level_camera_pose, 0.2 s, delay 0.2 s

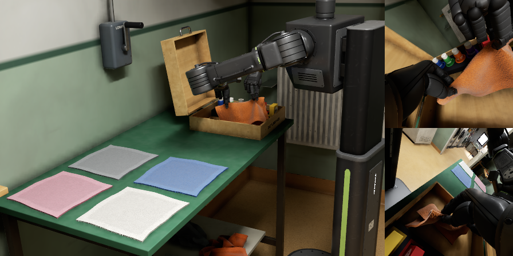R 245 579 2002, 0 100 0, -45 0 -89, 2, tips 12 29 105, 21 42 105, 7 43 107, -9 36 47, -18 35 43. L 122 608 2011, 8 100 1, -8 2 -100, 2, tips 14 -28 106, 21 -42 105, 6 -44 106, -8 -36 47, -18 -35 43. Base. Camera 1532, -1 33 94, 100 4 0
R561645750500600500455500411002t500500500i500500500m500500500r500500500l500500500 L531652753508600501492502400002t500500500i500500500m500500500r500500500l500500500 B500500500

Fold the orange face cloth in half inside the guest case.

R561645753500600500452500412000t502517494i497491496m497491495 L530647763500600500469500405000t500482494i497508497m499507496
